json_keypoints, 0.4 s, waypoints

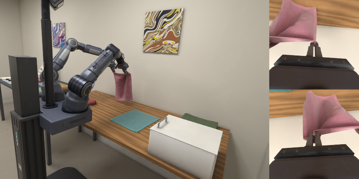R 713 -16 364, 61 1 -79, -2 100 0, 7. L 710 153 364, 61 1 -79, -2 100 0, 5. Base. Camera -452 -973 550, 79 56 -23, 59 -80 8
{"right": {"points": [639.9, -17.9, 458.4, 713.7, -29.5, 363.5, 713.0, -3.0, 363.5]}, "left": {"points": [636.4, 151.7, 458.9, 709.7, 165.9, 364.1, 710.3, 140.5, 364.2]}, "base": [0.0, 0.0, 0.000]}

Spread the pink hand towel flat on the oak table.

{"right": {"points": [632.7, -18.3, 449.2, 706.5, -29.6, 354.4, 705.9, -4.1, 354.3]}, "left": {"points": [629.6, 152.0, 449.6, 702.9, 166.2, 354.9, 703.5, 141.2, 354.9]}, "base": [0.0, 0.1, 0.000]}
